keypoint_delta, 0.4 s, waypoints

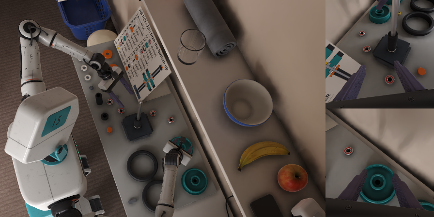R 293 1496 453, 34 79 51, 83 0 -55, 67. L -2 1444 668, 53 78 -32, -52 0 -86, 76. Base. Camera 1586, 12 91 39, 99 -13 0

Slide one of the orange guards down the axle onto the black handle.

R500500500 L449525647504502504497503508 B500500500
